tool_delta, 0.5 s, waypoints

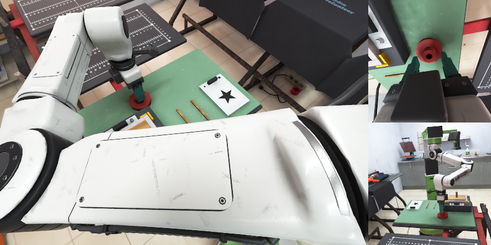R -164 459 355, 0 100 -1, -60 1 80, 58. Base. Head -56 63. Camera 539, 0 89 45, 100 0 0

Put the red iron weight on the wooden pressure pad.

R499498519500500500500 B500500500
